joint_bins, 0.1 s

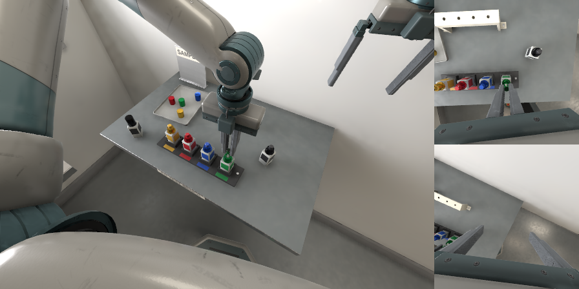R joints 120 42 -103 101 -68 93 -124, 583 -243 268, 0 0 -100, 0 -100 0, 128. L joints 118 21 -112 132 103 -65 93, 405 54 123, 0 0 -100, -19 -98 0, 12. Torso joints 672. Base. Camera 126 17 537, 56 14 -81, 25 -97 0

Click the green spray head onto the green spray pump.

128 128 128 128 128 128 128 255 127 128 127 128 127 128 129 1 128 128 128 128
